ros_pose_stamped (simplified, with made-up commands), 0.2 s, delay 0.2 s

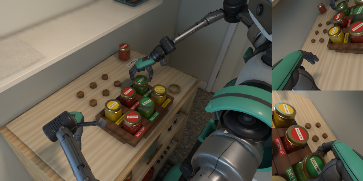R 508 -109 126, -1 1 -100, 84 55 0, 67, tips 15 8 125, 24 89 126, 7 89 125, -10 43 56, -22 42 51. L 464 338 190, 1 0 -100, -71 71 0, 90, tips 15 6 124, 23 -99 125, 6 -99 126, -10 -40 66, -22 -39 60. Base. Camera 76 574 812, 41 -60 -69, -80 -59 4
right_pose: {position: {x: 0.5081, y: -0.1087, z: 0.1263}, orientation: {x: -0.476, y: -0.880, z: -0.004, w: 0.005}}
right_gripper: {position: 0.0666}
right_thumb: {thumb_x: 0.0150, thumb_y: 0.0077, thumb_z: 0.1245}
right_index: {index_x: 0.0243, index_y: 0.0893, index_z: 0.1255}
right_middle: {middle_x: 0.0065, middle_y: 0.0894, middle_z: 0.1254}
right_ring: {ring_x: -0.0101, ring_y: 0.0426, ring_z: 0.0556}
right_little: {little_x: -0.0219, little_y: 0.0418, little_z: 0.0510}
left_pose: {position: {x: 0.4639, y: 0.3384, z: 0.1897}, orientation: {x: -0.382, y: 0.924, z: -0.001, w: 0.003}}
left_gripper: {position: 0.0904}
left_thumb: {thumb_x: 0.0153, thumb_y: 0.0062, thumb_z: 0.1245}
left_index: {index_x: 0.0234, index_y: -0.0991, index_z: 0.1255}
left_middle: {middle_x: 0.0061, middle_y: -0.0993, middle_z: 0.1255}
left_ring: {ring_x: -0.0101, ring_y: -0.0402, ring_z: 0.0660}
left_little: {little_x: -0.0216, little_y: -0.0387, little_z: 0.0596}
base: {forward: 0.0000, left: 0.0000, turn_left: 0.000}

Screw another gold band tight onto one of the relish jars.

right_pose: {position: {x: 0.5080, y: -0.1089, z: 0.1231}, orientation: {x: -0.767, y: -0.642, z: 0.001, w: 0.005}}
right_gripper: {position: 0.0513}
right_thumb: {thumb_x: 0.0178, thumb_y: 0.0328, thumb_z: 0.1215}
right_index: {index_x: 0.0226, index_y: 0.0761, index_z: 0.1254}
right_middle: {middle_x: 0.0066, middle_y: 0.0760, middle_z: 0.1241}
right_ring: {ring_x: -0.0107, ring_y: 0.0421, ring_z: 0.0559}
right_little: {little_x: -0.0214, little_y: 0.0414, little_z: 0.0516}
left_pose: {position: {x: 0.4637, y: 0.3383, z: 0.1890}, orientation: {x: -0.382, y: 0.924, z: 0.000, w: 0.003}}
left_gripper: {position: 0.0908}
left_thumb: {thumb_x: 0.0158, thumb_y: 0.0060, thumb_z: 0.1245}
left_index: {index_x: 0.0235, index_y: -0.0992, index_z: 0.1254}
left_middle: {middle_x: 0.0062, middle_y: -0.0995, middle_z: 0.1255}
left_ring: {ring_x: -0.0101, ring_y: -0.0400, ring_z: 0.0653}
left_little: {little_x: -0.0213, little_y: -0.0386, little_z: 0.0597}
base: {forward: -0.0001, left: 0.0000, turn_left: 0.000}
